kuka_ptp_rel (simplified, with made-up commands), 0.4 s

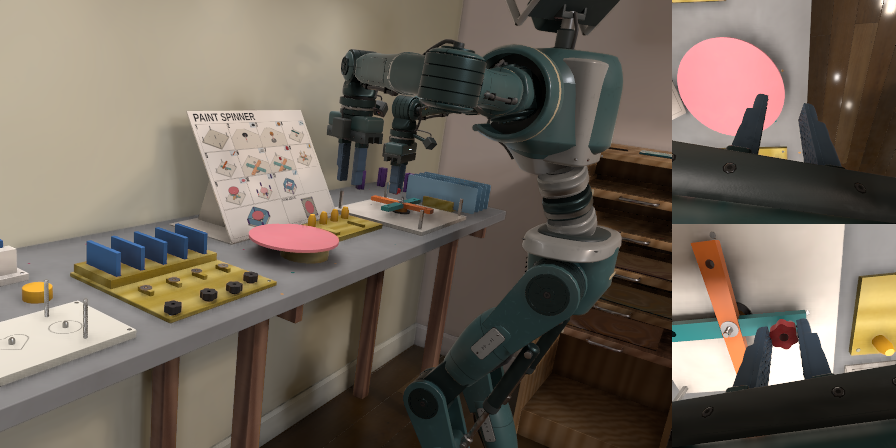R joints 84 21 -96 104 -98 84 -104, 398 -30 89, 0 0 -100, -13 99 0, 26. L joints 70 98 -67 133 -86 90 -69, 284 380 178, 0 -1 -100, -97 26 0, 32. Torso joints 392. Base. Camera -350 1370 389, 53 -81 -25, -81 -57 10

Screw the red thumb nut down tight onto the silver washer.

R: PTP_REL {A1 0.69, A2 8.56, A3 -0.83, A4 3.44, A5 0.26, A6 -1.11, A7 -20.65}
R: GRIP(16.1)
